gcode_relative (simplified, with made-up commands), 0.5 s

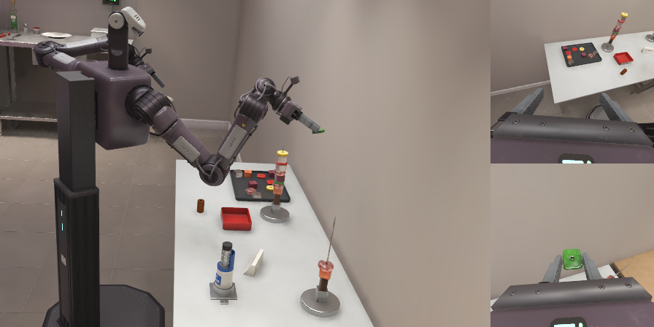R 435 -642 469, 50 -73 -46, -74 -64 21, 39. L 397 309 374, 47 -57 -67, -78 -63 0, 110. Base. Camera -775 -1714 950, 61 70 -37, 78 -62 10

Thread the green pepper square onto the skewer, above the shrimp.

T1 G91 G1 X-76.9 Y-83.4 Z-39.5 A7.0 B0.1 C-3.8 S37.6
T2 G91 G1 X0.1 Y-0.3 Z0.0
